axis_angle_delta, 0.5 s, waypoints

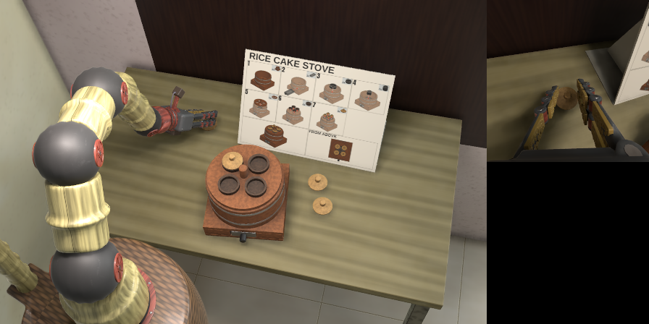R 693 259 834, 71 -10 -70, 0 -99 14, 38. Base. Camera -142 -547 2368, 41 34 -85, 53 -84 -8

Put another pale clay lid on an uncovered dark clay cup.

position: 0.1 0.1 -0.8; rotation: -0.71 0.71 0.03 0.1; gripper: 1.1
base: 0.0 0.0 0.0
